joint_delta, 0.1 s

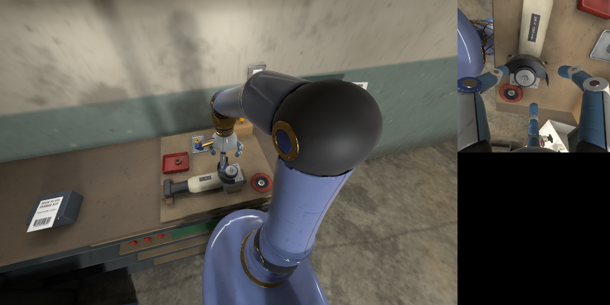R joints -9 3 -1 122 1 54 26, 396 51 164, 0 1 -100, 95 -33 0, 92, tips 0 -54 147, 46 27 147, -47 27 147. Torso joints 579. Base. Head -14 52. Camera 12 132 697, 60 -15 -78, -25 -97 0

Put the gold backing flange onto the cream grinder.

R500554510444500502415497t500500500i499499500m502500500 B500500500 E499500
